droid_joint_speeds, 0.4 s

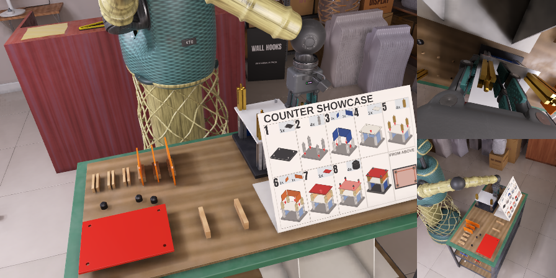R joints 122 4 49 87 -51 -60 69, 762 125 961, -1 0 -100, -16 -99 0, 40. Torso joints 613. Camera 1474 -425 1491, -78 29 -56, 39 92 -8

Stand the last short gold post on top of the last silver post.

[0.10, 0.03, 0.08, -0.04, 0.07, -0.15, -0.04, 0.65, 0.002]
